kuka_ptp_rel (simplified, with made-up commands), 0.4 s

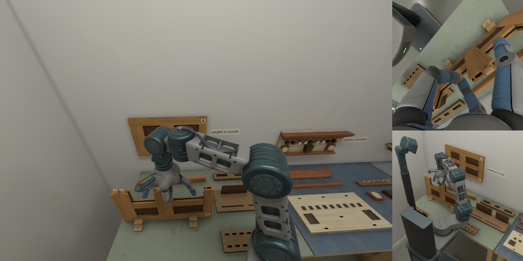R joints 35 -100 12 83 -3 85 68, 353 248 292, -1 0 -100, 100 0 -1, 0, tips 0 -9 154, 98 0 156, 0 10 157, -97 0 155. Torso joints 587. Base. Camera 30 158 782, 85 -5 -52, -5 -100 0

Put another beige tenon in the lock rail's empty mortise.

PTP_REL {A1 -5.78, A2 9.23, A3 5.64, A4 -8.26, A5 -1.86, A6 2.60, A7 -1.59}
SET_thumb({thumb_x 0.0, thumb_y -1.1, thumb_z 0.1})
SET_middle({middle_x 0.0, middle_y -0.1, middle_z -2.5})
